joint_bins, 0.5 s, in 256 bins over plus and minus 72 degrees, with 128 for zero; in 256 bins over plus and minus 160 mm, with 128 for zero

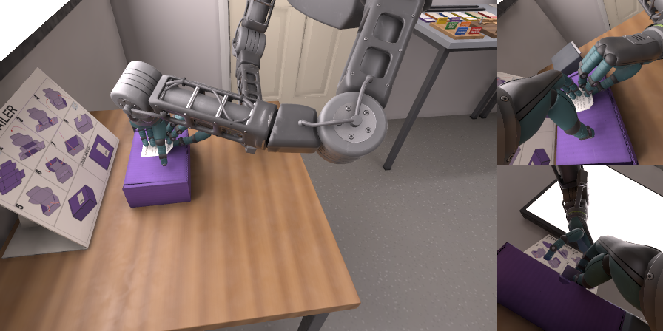R joints 19 -2 -77 73 92 76 -76, 477 133 818, 91 1 -42, 42 1 91, 0, tips 15 39 124, 21 53 125, 4 54 125, -12 51 121. L joints 38 38 -45 93 75 -76 -52, 511 160 819, 1 11 -99, -6 99 11, 73, tips 15 -2 124, 21 -90 125, 4 -91 125, -13 -92 121. Torso joints 327. Base. Camera 501 725 1275, -26 -67 -69, -94 34 2

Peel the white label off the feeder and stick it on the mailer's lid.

128 128 128 128 128 128 128 0 128 128 128 128 128 128 128 128 128 128 128 128 127 128 128 127 128 129 126 199 128 128 128 128 126 129 128 128 128 128 128 128 128 128 128 128
